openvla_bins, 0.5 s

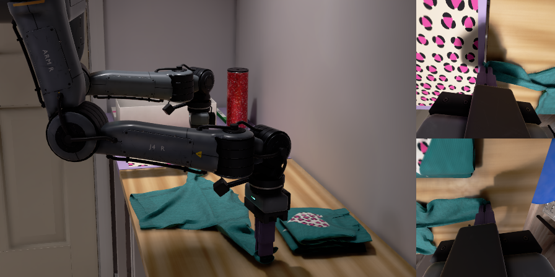R 109 213 1256, 0 96 28, 34 27 -90, 3. L -27 39 1839, -1 96 28, 9 28 -96, 3. Base. Camera 595, 1 -96 -28

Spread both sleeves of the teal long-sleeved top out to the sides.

106 129 123 128 145 133 0 106 130 122 128 112 123 0 128 128 128
